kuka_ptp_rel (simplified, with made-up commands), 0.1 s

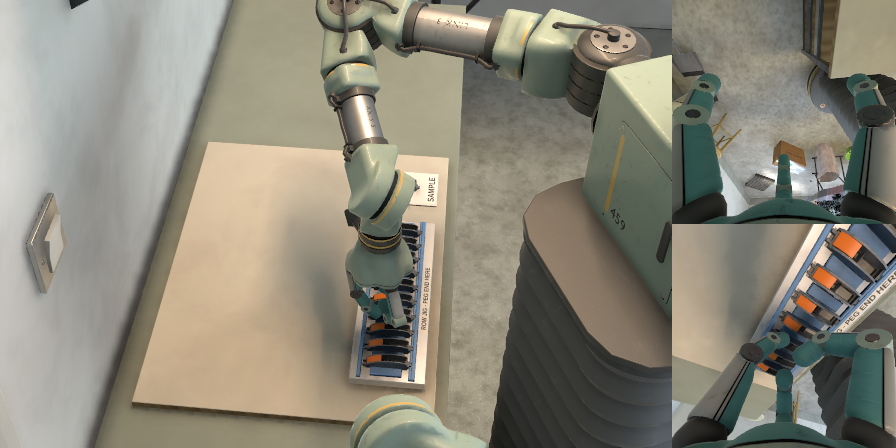R joints 89 49 -117 131 -134 82 86, 353 -219 883, 0 0 -100, -92 40 0, 10, tips 0 -1 148, 16 10 109, -16 10 108. L joints 106 48 -97 93 -117 115 -84, 522 293 1106, 0 0 -100, 0 -100 0, 142, tips 0 82 147, 71 -41 147, -71 -41 147. Torso joints 425. Base. Camera 722 750 2113, -21 -67 -71, -95 31 -1

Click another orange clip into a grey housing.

R: PTP_REL {A1 -0.29, A2 0.48, A3 -0.21, A4 -0.12, A5 -0.32, A6 -0.29, A7 -0.33}
R: GRIP(9.4)
